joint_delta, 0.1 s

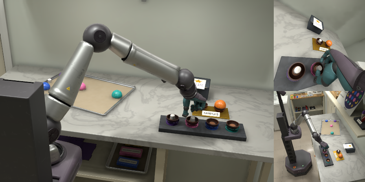R joints 35 42 -37 83 66 43 -70, 434 -486 67, 0 0 -100, 86 -51 0, 17, tips 17 24 107, 17 69 108, 7 43 73, -9 41 65, -21 40 58. Torso joints 615. Base. Camera -783 -416 763, 89 12 -45, 15 -99 4

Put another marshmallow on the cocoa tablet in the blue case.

R453438510571485498455501t500500500i500500500m500500500r500500500l500499501 B500500500
